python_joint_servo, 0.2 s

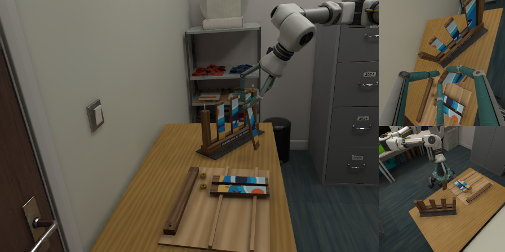R joints 62 88 -56 122 -122 79 65, 507 -463 235, 48 -31 -82, -73 38 -57, 29, tips 0 -14 196, 23 7 198, -24 7 198. Torso joints 318. Base. Camera 679 574 595, 3 -92 -38, -100 0 -8
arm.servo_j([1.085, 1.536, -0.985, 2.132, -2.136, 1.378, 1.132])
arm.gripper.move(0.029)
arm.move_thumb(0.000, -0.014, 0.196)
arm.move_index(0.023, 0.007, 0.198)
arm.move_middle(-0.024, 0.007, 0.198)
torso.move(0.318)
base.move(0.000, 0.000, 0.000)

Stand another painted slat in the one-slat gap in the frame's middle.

arm.servo_j([1.044, 1.585, -1.007, 2.131, -2.326, 1.340, 1.309])
arm.gripper.move(0.015)
arm.move_index(0.007, 0.004, 0.194)
arm.move_middle(-0.007, 0.004, 0.194)
